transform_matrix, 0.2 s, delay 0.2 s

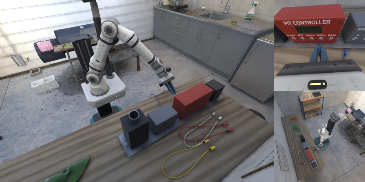R 515 410 983, 79 10 -60, 12 -99 -1, 11. Base. Camera 940 -99 1596, -64 34 -69, 50 86 -4
matrix: 0.600 0.122 0.791 0.515 0.068 -0.993 0.101 0.410 0.797 -0.006 -0.603 0.983; gripper: 0.011
base: 0.000 0.000 0.000

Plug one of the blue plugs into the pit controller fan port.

matrix: 0.615 -0.001 0.789 0.532 0.001 -1.000 -0.002 0.358 0.789 0.002 -0.615 0.960; gripper: 0.000
